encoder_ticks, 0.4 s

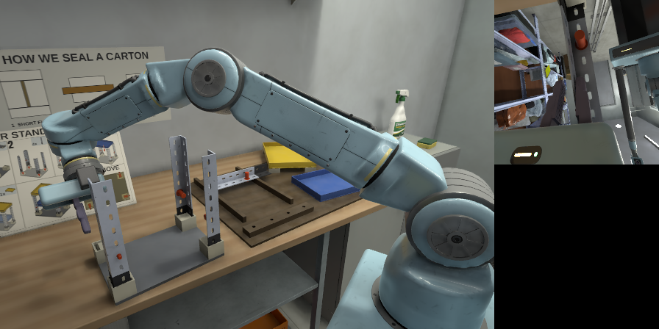R joints -9 60 18 57 -124 -123 84, 581 235 174, -67 24 -71, -34 -94 0, 18. Torso joints 578. Base. Camera 90 480 480, 52 -77 -38, -83 -56 -1
1951,2732,2257,2694,637,643,2999,18,578,0,0,2048

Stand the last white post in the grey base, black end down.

1981,2760,2282,2590,714,537,3078,18,579,0,0,2048
